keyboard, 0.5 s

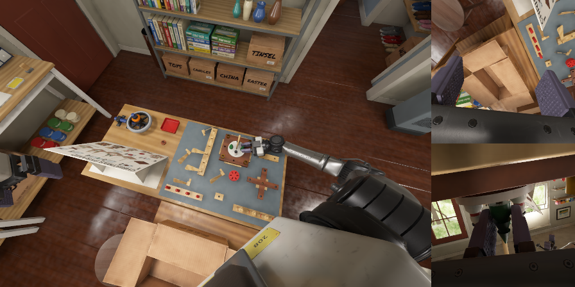R 156 755 279, -94 34 0, 0 2 -100, 22. L -416 332 37, 0 100 0, 82 0 57, 94. Base. Head -35 68. Camera 834, 0 93 38, 100 0 0

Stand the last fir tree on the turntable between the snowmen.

R> a1 f5 x22
